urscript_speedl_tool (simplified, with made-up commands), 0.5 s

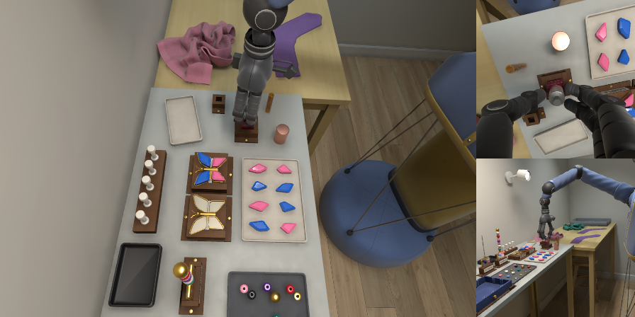R 61 549 454, -1 100 -2, -28 -2 -96, 32, tips 0 -28 176, 15 26 178, -15 26 178. Camera 637, 5 87 49, 100 -6 0

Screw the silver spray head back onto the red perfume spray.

speedl(in_tool([-0.006, 0.003, -0.001, 0.01, 0.04, -1.80]), a=5)
rq_move(201)
set_thumb([0.000, 0.000, 0.000])
set_index([0.000, 0.000, 0.000])
set_middle([0.000, 0.000, 0.000])
